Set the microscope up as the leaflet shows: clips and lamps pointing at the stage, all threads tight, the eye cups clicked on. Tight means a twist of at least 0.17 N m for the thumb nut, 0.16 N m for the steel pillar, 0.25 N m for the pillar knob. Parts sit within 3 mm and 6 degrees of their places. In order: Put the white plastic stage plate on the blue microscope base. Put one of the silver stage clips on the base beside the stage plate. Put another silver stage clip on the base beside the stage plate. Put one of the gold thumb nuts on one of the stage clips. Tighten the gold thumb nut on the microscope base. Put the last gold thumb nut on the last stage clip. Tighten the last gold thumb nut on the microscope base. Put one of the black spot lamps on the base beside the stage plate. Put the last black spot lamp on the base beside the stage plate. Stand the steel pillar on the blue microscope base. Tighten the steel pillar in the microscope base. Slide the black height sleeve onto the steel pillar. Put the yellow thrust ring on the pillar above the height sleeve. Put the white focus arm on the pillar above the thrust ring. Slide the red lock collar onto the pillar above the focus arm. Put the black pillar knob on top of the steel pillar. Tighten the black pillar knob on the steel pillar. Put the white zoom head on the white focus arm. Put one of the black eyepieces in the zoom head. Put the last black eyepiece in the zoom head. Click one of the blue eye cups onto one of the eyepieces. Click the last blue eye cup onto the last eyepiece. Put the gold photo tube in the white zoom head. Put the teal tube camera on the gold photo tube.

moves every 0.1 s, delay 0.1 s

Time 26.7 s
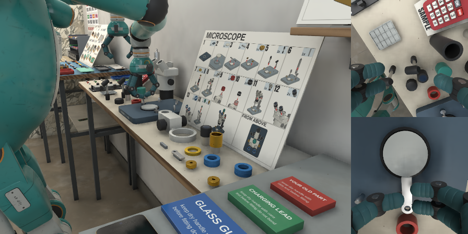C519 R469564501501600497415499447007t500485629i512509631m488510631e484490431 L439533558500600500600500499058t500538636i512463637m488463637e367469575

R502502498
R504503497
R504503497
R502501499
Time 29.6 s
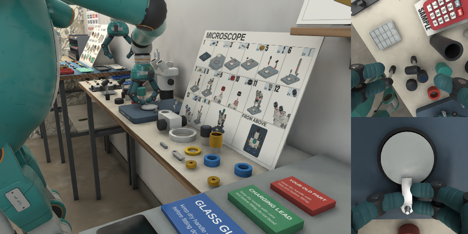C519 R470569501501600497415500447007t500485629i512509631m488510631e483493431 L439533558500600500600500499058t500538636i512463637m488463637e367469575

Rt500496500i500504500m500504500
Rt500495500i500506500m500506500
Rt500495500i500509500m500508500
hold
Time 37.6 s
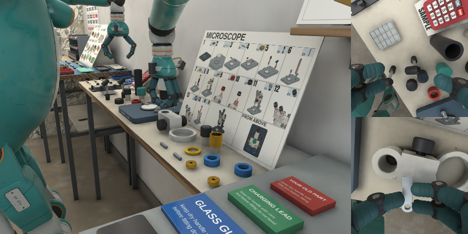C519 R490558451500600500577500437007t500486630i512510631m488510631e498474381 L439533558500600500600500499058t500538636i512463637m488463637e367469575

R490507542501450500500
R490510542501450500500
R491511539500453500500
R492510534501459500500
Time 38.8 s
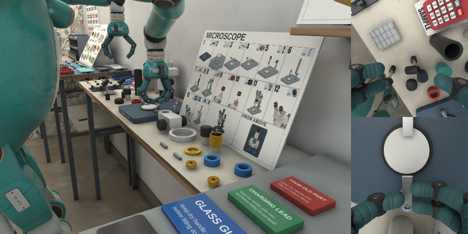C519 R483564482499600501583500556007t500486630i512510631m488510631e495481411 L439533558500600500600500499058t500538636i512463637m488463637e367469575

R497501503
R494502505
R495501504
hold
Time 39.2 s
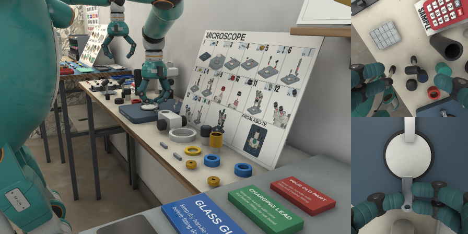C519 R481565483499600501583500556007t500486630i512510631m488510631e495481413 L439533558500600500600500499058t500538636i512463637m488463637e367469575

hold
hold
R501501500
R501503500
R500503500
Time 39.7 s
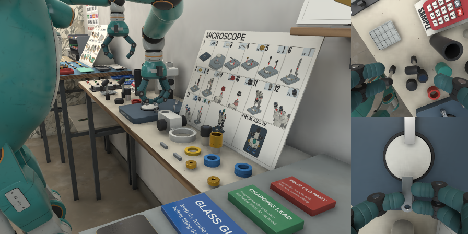C519 R481565484499600501583500556007t500486630i512510631m488510631e494481413 L439533558500600500600500499058t500538636i512463637m488463637e367469575

R500503499
hold
R501502498
R501502499
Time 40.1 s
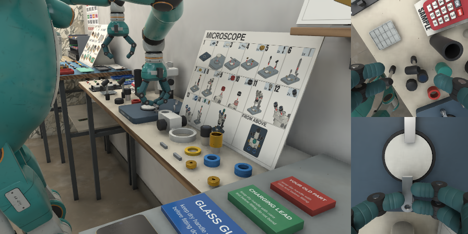C519 R481566483499600501583500556007t500486630i512510631m488510631e494482413 L439533558500600500600500499058t500538636i512463637m488463637e367469575

R500503499
R500503500
R500502500
R500502501
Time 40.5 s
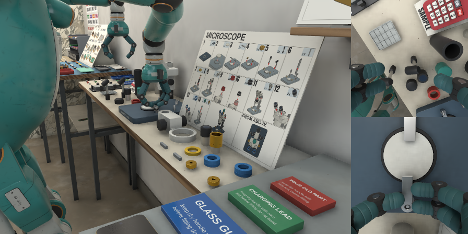C519 R482567483499600501583500556007t500486630i512510631m488510631e494483413 L439533558500600500600500499058t500538636i512463637m488463637e367469575

R500502501
R500502500
hold
hold
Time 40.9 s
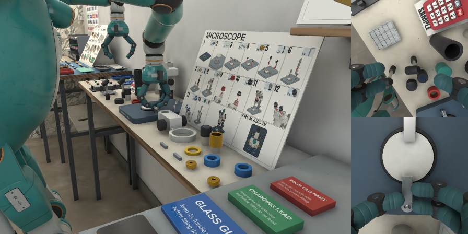C519 R481568483499600501583500556007t500486630i512510631m488510631e494483413 L439533558500600500600500499058t500538636i512463637m488463637e367469575

hold
R500502500
R500505500
hold
R500502500
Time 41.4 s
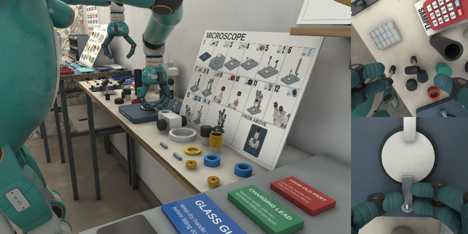C519 R481569483499600501583500556007t500486630i512510631m488510632e494484413 L439533558500600500600500499058t500538636i512463637m488463637e367469575

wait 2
Rt500504498i500498499m500496498
Rt500501499i500499499m500499499
Rt500499500i500501500m500501500
Rt500498500i500502500m500502500
Rt500496500i500504500m500504500
Rt500495500i500505500m500505500
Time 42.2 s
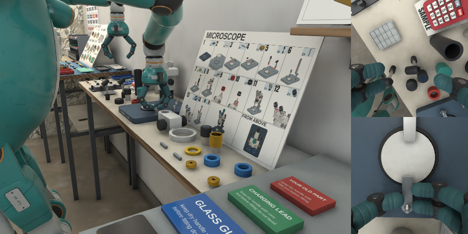C519 R481569483499600501583500556008t500485630i512510631m488511632e494484413 L439533558500600500600500499058t500538636i512463637m488463637e367469575

Rt500494500i500509500m500509500
Rt500496500
Rm500505499
hold
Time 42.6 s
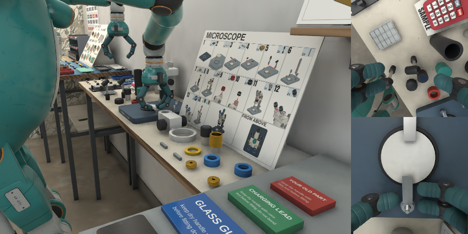C519 R481570483499600501583500556022t500479630i512518631m488518632e494484413 L439533558500600500600500499058t500538636i512463637m488463637e367469575

hold
hold
Rt500501500
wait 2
R500491500
R500482500
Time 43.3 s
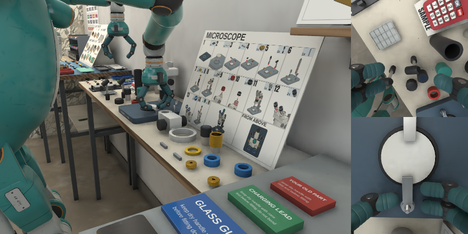C519 R481569483499600501583500556024t500479630i512520631m488520631e494484413 L439533558500600500600500499058t500538636i512463637m488463637e367469575

R500480501
R500483500
R500490500
hold
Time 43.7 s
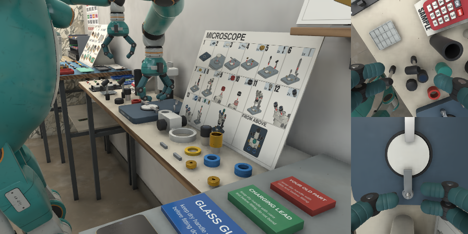C519 R482561483500600502583500556024t500479630i512520631m488520631e495480412 L439533558500600500600500499058t500538636i512463637m488463637e367469575

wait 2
Rt500498502i500502502m500502502
Rt500488510i500513510m500513511
Rt500470517i500533517m500533517
Rt500456514i500542514m500542514
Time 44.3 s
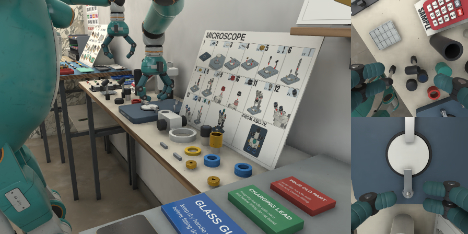C519 R481561483499600501583500556037t500473636i512527637m488527637e495479412 L439533558500600500600500499058t500538636i512463637m488463637e367469575

Rt500458506i500537506m500537506
hold
Rt500487498i500513498m500513498
hold
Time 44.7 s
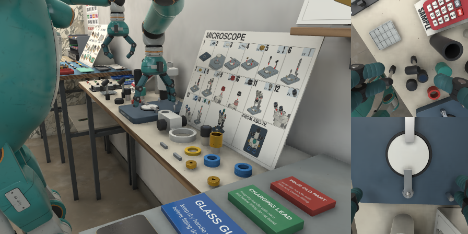C519 R481561483499600501583500556124t500427646i512568648m488568648e495479412 L439533558500600500600500499058t500538636i512463637m488463637e367469575

hold
R501499497499502500500t500509500i500491500m500491500
R502498493499504500500t500512500i500488500m500488500
R504497489500507500500t500511500i500489500m500489500
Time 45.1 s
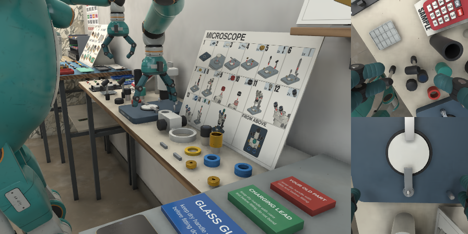C519 R482561482499600501584500554121t500430646i512568647m488568647e495479412 L439533558500600500600500499058t500538636i512463637m488463637e367469575

R505496485500511500500t500509499i500490499m500490499
R505495481500514500500t500507500i500490500m500489500
R507494478500516500500t500506500i500489500m500489500
R509493474500519500500t500506500i500489500m500488500
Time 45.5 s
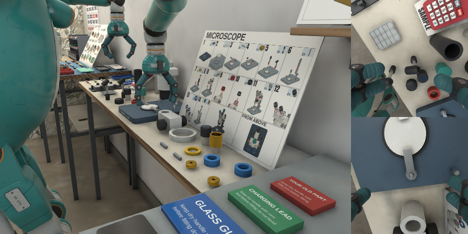C519 R484559475500600501592500538096t500442646i512555647m488554647e497477405 L439533558500600500600500499058t500538636i512463637m488463637e367469575

R509492470500522500500t500507500i500489500m500488500
R509493468499523500500t500508500i500489500m500488500e502489470
R510494468499522500500t500508500i500488500m500488500
R510496468500523500500t500508500i500488500m500488500
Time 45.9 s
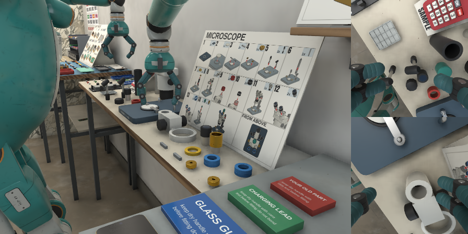C519 R488555462500600501600500506075t500449646i512542647m488541647e498474392 L439533558500600500600500499058t500538636i512463637m488463637e367469575

R509498468500523500500t500509500i500488500m500488500
R510499469499523500500t500509500i500495500m500495500
R510501468499523500500t500510500i500494500m500495500
R510502468500523500500t500512500
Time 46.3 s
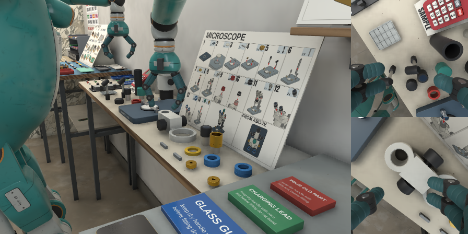C519 R493555448500600501595500470054t500460646i512531647m488530647e497471378 L439533558500600500600500499058t500538636i512463637m488463637e367469575

R510503468500523500500t500501499i500498499
R510504468499522500500t500504499i500495499m500495499
R509504468499523500500i500499500m500499500
R509504468500523500500t500506499i500497499m500498499
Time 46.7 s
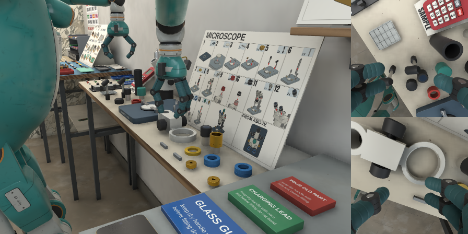C519 R497556433500600500579500439043t500466645i512527646m488526646e494470365 L439533558500600500600500499058t500538636i512463637m488463637e367469575

R510504468500523500500t500508499i500496499m500496499
R510504468500523500500t500500501i500501500m500501500
R510503468500523500500t500502500i500499500m500499500e489491479
R509504468500522500500t500500501i500503501m500504501
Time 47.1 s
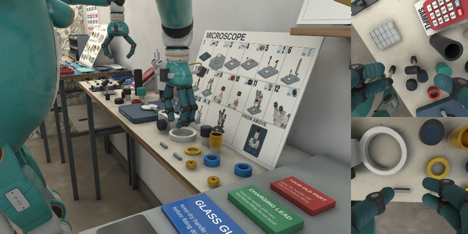C519 R502558419500600500553500415037t500471645i512525646m488524646e489468353 L439533558500600500600500499058t500538636i512463637m488463637e367469575

R510504468499522500500t500501500
R510503469499522500500
R509503469500522499500m500501500
R508503472500520499500
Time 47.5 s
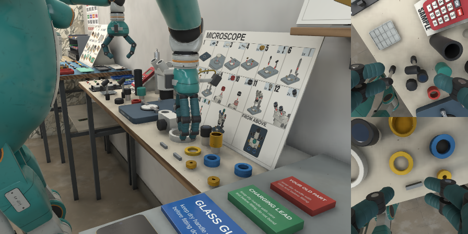C519 R506560405500600500521500402038t500472645i512527647m488527647e484464345 L439533558500600500600500499058t500538636i512463637m488463637e367469575

R507503476500517500500
R506503481500514500500
R505502484499511500500
R504501489500508500500
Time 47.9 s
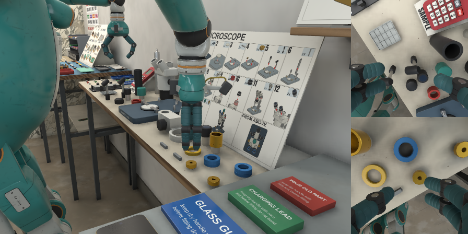C519 R509561395501600500496500400038t500472645i512527647m488527647e480462339 L439533558500600500600500499058t500538636i512463637m488463637e367469575

R502501493500505500500
hold
R500500499500501500500
hold
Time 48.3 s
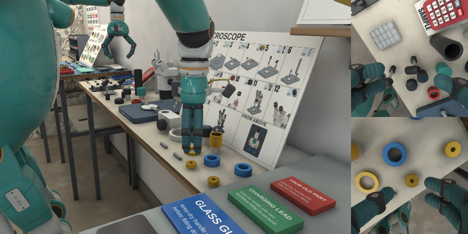C519 R510561393500600500490500401038t500472645i512527647m488527647e478462338 L439533558500600500600500499058t500538636i512463637m488463637e367469575

hold
R500508500
R499516499
R499521499499500501500
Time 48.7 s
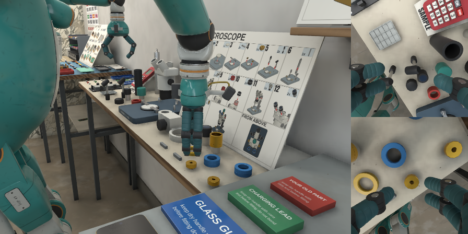C519 R510564393500600500489500401038t500472645i512527647m488527647e479462338 L439533558500600500600500499058t500538636i512463637m488463637e367469575

R499521500
R499516500
R500510500
hold
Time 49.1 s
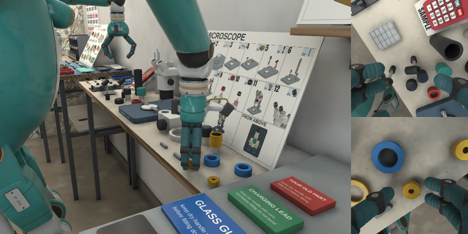C519 R510571392499600499489499401038t500472645i512527647m488527647e481467340 L439533558500600500600500499058t500538636i512463637m488463637e367469575

hold
R500500500t500504500i500496500m500496500
Rt500505500i500495500m500495500
Ri500495500m500495500
Rt500505500i500495500m500495500
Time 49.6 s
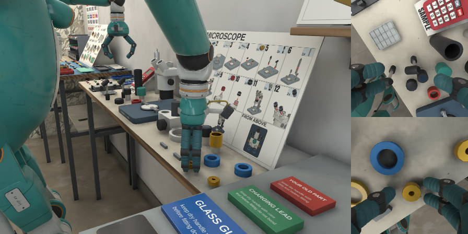C519 R510572392500600499489499401033t500474645i512524647m488525647e481468341 L439533558500600500600500499058t500538636i512463637m488463637e367469575

Rt500505500i500495500m500495500
Ri500495500m500495500
Rt500505500i500495500m500495500
Rt500504500i500495500m500495500
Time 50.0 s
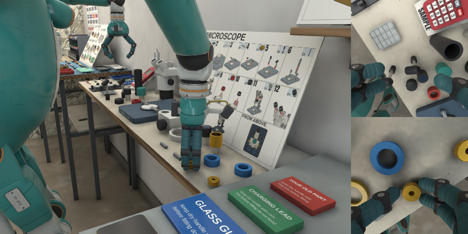C519 R510572392500600499489499401022t500480645i512519647m488519647e481468341 L439533558500600500600500499058t500538636i512463637m488463637e367469575

Rt500504500i500495500m500495500
Rt500499500i500495500m500500499
Rt500503499i500498499m500497499
Rt500509497i500495498m500494498
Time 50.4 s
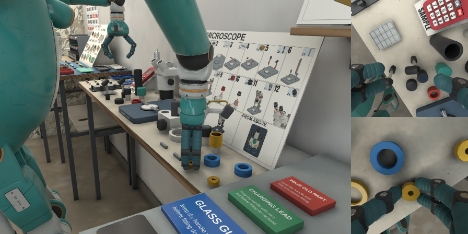C519 R510572392500600499489499401017t500482646i512515647m488517647e481468341 L439533558500600500600500499058t500538636i512463637m488463637e367469575

Rt500511496i500495497m500493498
hold
Ri500493498m500492498
Ri500493498
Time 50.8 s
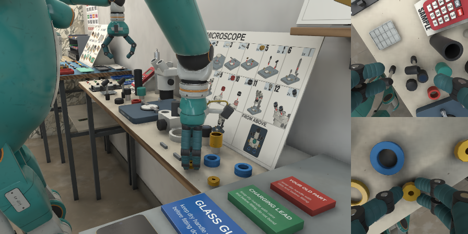C519 R510572392500600499489499401015t500484645i512515646m488516647e481468341 L439533558500600500600500499058t500538636i512463637m488463637e367469575

Rm500492497
hold
hold
R500494500
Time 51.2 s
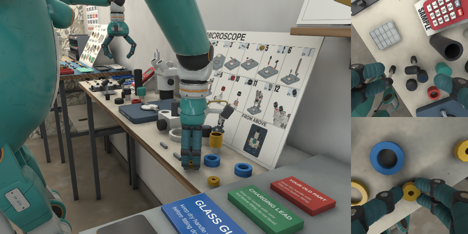C519 R510572392500600499489499401014t500484645i512514647m488516647e481468341 L439533558500600500600500499058t500538636i512463637m488463637e367469575

R500487500
R500481500
R500478500
R500481500
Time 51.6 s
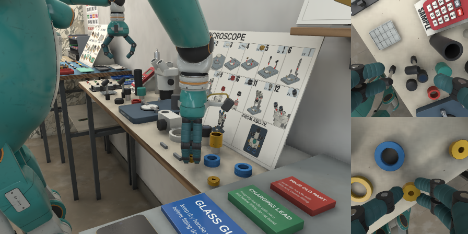C519 R510567392500600499489499401015t500484645i512514647m488516647e480465339 L439533558500600500600500499058t500538636i512463637m488463637e367469575

R500487501
R500493500
R500498500
hold
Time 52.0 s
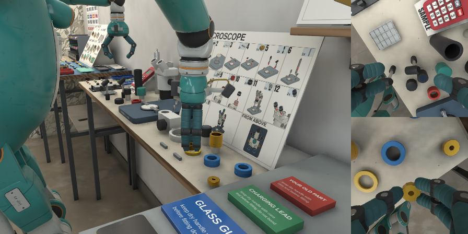C519 R510561392500600499489499401014t500484645i512514647m488516647e478462338 L439533558500600500600500499058t500538636i512463637m488463637e367469575

hold
R498498508501494500500e503498504
R494496518501486500500
R490493530500476500500
R486491540500468501500
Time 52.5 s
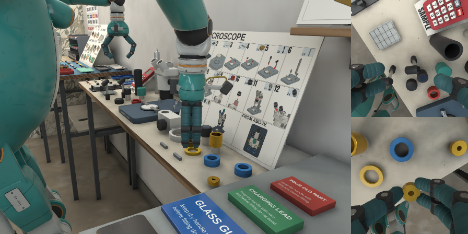C519 R509560396500600500499500400014t500484645i512514647m488516647e479462339 L439533558500600500600500499058t500538636i512463637m488463637e367469575

R484490548500462501500
R483490553500458501500
R482492554500457501500e523508539
R482494554500457501500e522507544
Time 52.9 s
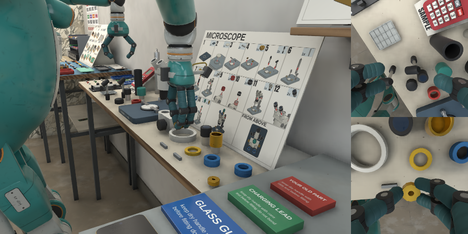C519 R501556416499600499553500415014t500484645i512514647m488516647e487466350 L439533558500600500600500499058t500538636i512463637m488463637e367469575

R482497555500457501500i500493497e520510548
R481501555500457501500t500510496i500492497m500491497e517512552
R481503554499456501500t500511496i500491497m500490497e513512555
R482503554500457501500t500513495i500490496m500489496e509510556
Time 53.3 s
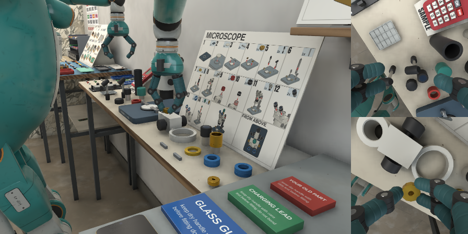C519 R493555441499600498594500466014t500484645i512514646m488516647e496470371 L439533558500600500600500499058t500538636i512463637m488463637e367469575

R482503555500457501500
R481504554500457500500
R482503554500457500500
R481504555500456500500
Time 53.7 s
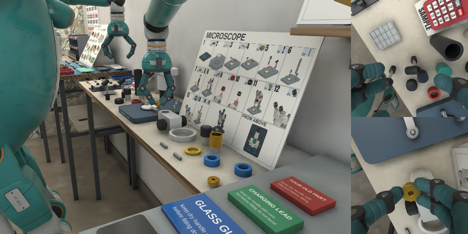C519 R484556465500600496595501532014t500484645i512514646m488516647e498474397 L439533558500600500600500499058t500538636i512463637m488463637e367469575

R481504555500456500500
R482503553500457500500
R483503549500460500500
R485502543500465500500
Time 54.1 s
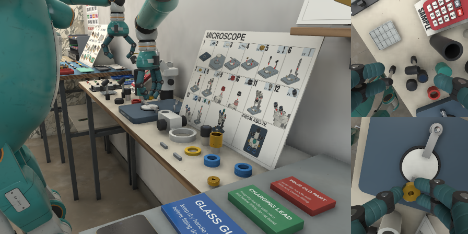C519 R476558489503600496554502584014t500484645i512514646m488516647e492477422 L439533558500600500600500499058t500538636i512463637m488463637e367469575

R489502531500474500500
R493501520501484499500
R497501509501492499500
hold
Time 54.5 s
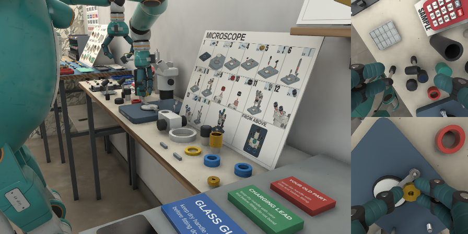C519 R470558503505600497517502599014t500484645i512514646m488516647e485478435 L439533558500600500600500499058t500538636i512463637m488463637e367469575

hold
R497503500502500501500
R494506501503500502500
R495506501
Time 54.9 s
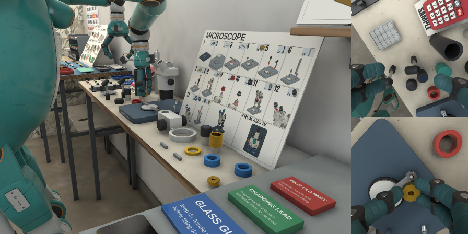C519 R470559504505600498514501599014t500484645i512514646m488516647e485479435 L439533558500600500600500499058t500538636i512463637m488463637e367469575

R498505501
R500504500
R501503500
R501503500
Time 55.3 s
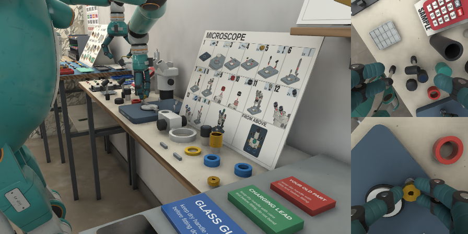C519 R468562504503600500514500599014t500484645i512514646m488516647e485481435 L439533558500600500600500499058t500538636i512463637m488463637e367469575

R500504500
R500504500
R500504500t500509497i500494498m500493498
hold
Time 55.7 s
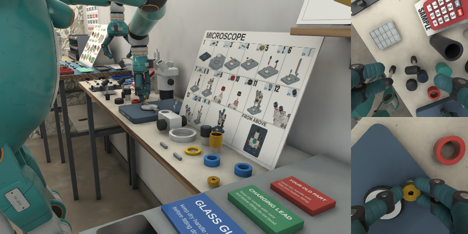C519 R468563504503600500514500599014t500484645i512514646m488515646e485482435 L439533558500600500600500499058t500538636i512463637m488463637e367469575

Rt500510496m500492498
Rt500512495i500492497m500491497
Rt500513495i500491497m500490497
R500502500500504500500t500516493i500489496m500488495
R500501500500524500500t500520491i500486495m500485494
R500500500500545500500t500521490i500485494m500484493
